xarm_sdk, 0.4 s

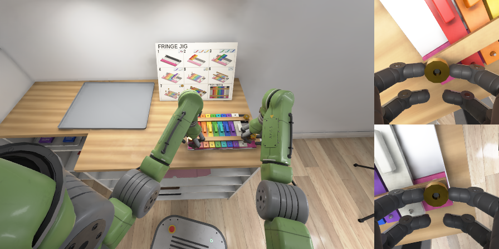R 539 -185 38, 0 0 -100, 2 -100 0, 23, tips 18 -20 130, 18 19 131, -18 15 130, -18 -15 130. L 464 95 38, 0 0 -100, -32 -95 0, 24, tips 18 20 130, 18 -19 130, -18 -16 130, -18 15 130. Base. Camera 104 17 670, 58 14 -81, 24 -97 0
right.set_servo_cartesian([538.7, -184.8, 38.4, -179.8, 0.1, 1.3])
right.set_gripper_position(157)
right.move_thumb(18.1, -19.9, 130.5)
right.move_index(18.4, 19.5, 130.6)
right.move_middle(-18.4, 15.3, 130.3)
right.move_ring(-18.4, -15.4, 130.1)
left.set_servo_cartesian([464.5, 95.1, 37.8, 179.9, 0.2, -18.8])
left.set_gripper_position(159)
left.move_thumb(18.2, 20.1, 130.4)
left.move_index(18.4, -19.5, 130.5)
left.move_middle(-18.4, -15.7, 129.7)
left.move_ring(-18.4, 15.4, 130.0)
base.move(0.0, 0.0, 0.0)

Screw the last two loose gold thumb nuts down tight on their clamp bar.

right.set_servo_cartesian([542.8, -174.0, 38.5, -180.2, 0.0, -35.2])
right.set_gripper_position(41)
right.move_thumb(18.0, -10.9, 126.9)
right.move_index(18.4, 6.5, 125.4)
right.move_middle(-18.4, 6.4, 125.4)
right.move_ring(-18.4, -6.5, 126.0)
left.set_servo_cartesian([471.3, 103.5, 38.0, 179.7, 0.2, -55.1])
left.set_gripper_position(42)
left.move_thumb(18.1, 11.0, 127.3)
left.move_index(18.4, -6.3, 125.6)
left.move_middle(-18.4, -7.0, 125.8)
left.move_ring(-18.4, 7.2, 125.7)
